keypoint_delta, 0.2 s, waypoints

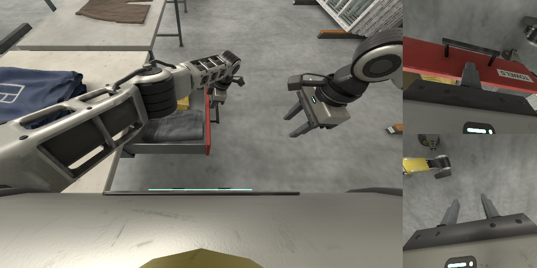R 267 338 209, -9 100 0, 1 0 100, 50. L 50 482 405, -18 98 0, 0 0 -100, 0. Base. Head 0 62. Camera 1230, 0 88 47, 100 0 0

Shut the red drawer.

R500500500 L495500501498500500498500500 B500500500
